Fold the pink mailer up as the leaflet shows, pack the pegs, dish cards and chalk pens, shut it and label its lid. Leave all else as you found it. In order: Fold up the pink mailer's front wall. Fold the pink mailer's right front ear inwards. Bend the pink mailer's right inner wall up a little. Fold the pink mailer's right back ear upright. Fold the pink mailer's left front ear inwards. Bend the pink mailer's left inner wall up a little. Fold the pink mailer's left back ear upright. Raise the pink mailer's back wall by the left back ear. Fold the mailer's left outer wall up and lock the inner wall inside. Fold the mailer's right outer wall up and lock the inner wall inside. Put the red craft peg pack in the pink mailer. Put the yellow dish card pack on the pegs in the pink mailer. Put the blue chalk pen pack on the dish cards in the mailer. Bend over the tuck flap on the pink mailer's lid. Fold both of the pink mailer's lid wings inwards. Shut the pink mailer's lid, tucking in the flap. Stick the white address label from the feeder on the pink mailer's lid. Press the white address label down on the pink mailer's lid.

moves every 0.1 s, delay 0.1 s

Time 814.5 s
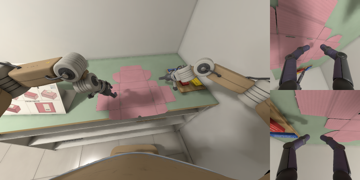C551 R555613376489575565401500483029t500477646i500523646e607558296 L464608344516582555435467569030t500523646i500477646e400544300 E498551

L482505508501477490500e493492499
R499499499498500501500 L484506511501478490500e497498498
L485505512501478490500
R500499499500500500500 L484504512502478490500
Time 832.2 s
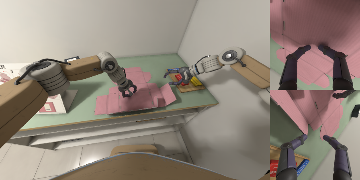C550 R555607367440574530433433533047t500468647i500531647e612552295 L495624349528594519421534449020t500517644i500480646e431547307 E498551

R468518525
R467520517
R480512508
Rt500501500
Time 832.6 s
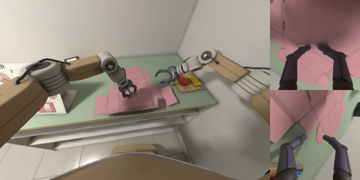C550 R544614375440574530433433533047t500468646i500531647e599553303 L495624349528594519421534449020t500517644i500480646e432547307 E498551

hold
R500499499
R499500499
R498506499 Lt500529505
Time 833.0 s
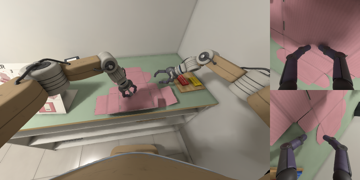C550 R544614376440574530433433533046t500469647i500531647e599554303 L495624349528594519421534449020t500517644i500480646e431547307 E498551

R496512498
R496515497500501500500
R497515496
R497509498 Lt500529506
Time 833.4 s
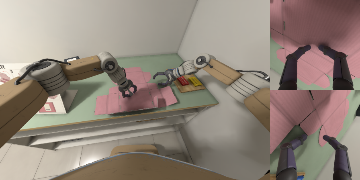C550 R542621375440574530434433533046t500469646i500531647e598557302 L495624349528594519421534449021t500518644i500480646e431547307 E498551

R497502498 Lt500528506
R495500498t500497500
R493500498t500496500
R492500498 Lt500529506
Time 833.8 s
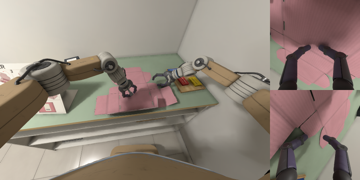C550 R541621375440574531434433533044t500471646i500531647e598558302 L495624349528594519421534449021t500518644i500480646e431547307 E498551

R491500498t500496501 Lt500528506
R491498497
R492495497t500497501
R492491497499500501500t500499501
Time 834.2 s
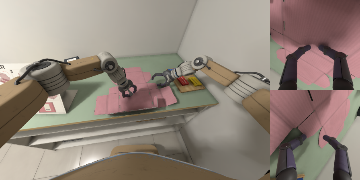C550 R540620375441575531433434533050t500465646i500531647e597557302 L495624349528594519421534449021t500518644i500480646e431547307 E498551

R493487496
R492483497t500505500
R490482497t500508500 Lt500527507
R488483497t500510499
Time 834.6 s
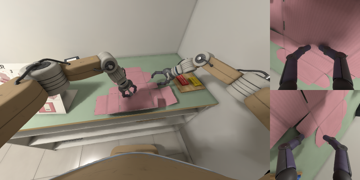C550 R539614374442575531433434534054t500461647i500531647e598555302 L495624349528594519421534449021t500518644i500480646e431547307 E498551

R486484496t500511499
R484485496t500512498
R482488497t500512499
R482491498t500510499
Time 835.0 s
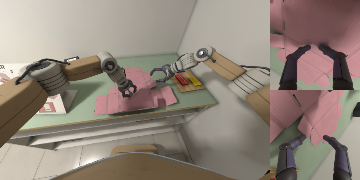C550 R535608374442576531432434534047t500467646i500531647e598553303 L494624349528594519421534449021t500518645i500480646e431547307 E498551

R484494498
R489497499t500501500
R497498499t500496501 Lt500528506
R511495500t500494501
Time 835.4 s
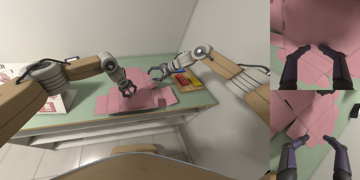C550 R531606373441575530433434534039t500476645i500531647e596552304 L495624349529594519421534449020t500517644i500480646e432547307 E498551

R521494502500498501500t500494501
R521505502500494501500
R517518500500490501500t500498500
R513527498501487502500
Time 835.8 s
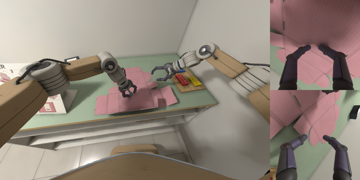C550 R539609374437574525432433528045t500469646i500531647e597551304 L495624349528594519421534449020t500517644i500480646e431547307 E498551

R509531497501486502500e465495513
R502525498501489502500e457496513 Lt500529505
R497515499502491503500
R489504497502494504500
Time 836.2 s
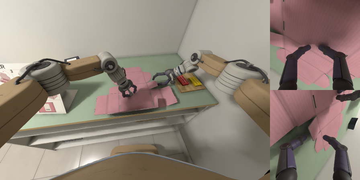C550 R541619373431571516431430516046t500469646i500531647e586550308 L495624349528594519421534449021t500518644i500480646e431547307 E498551

R483494495501497504500 Lt500528506
R482485495500499503500
R483479496e501493501
R481478495e501494501
